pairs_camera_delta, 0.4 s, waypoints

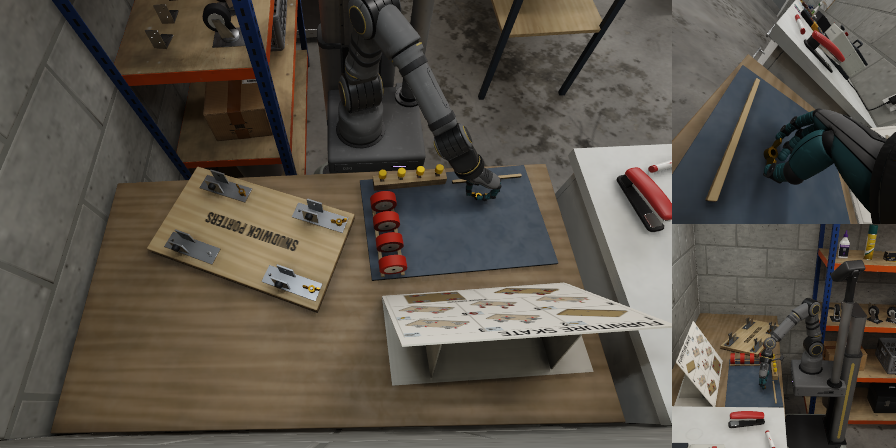R 361 -74 974, 5 44 90, 95 27 -18, 23, tips 12 16 105, 21 64 106, 5 41 103. Base. Camera 890, -5 -44 -90

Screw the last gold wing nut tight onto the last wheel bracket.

position x=-1 y=-3 z=-6 rotation rx=+0.0 ry=+0.6 rz=+1.4 grip=+8 thumb thumb_x=+0 thumb_y=-5 thumb_z=+0 index index_x=+0 index_y=+5 index_z=+0 middle middle_x=+0 middle_y=+7 middle_z=+1 | base forward=+0 left=+0 turn_left=+0.0
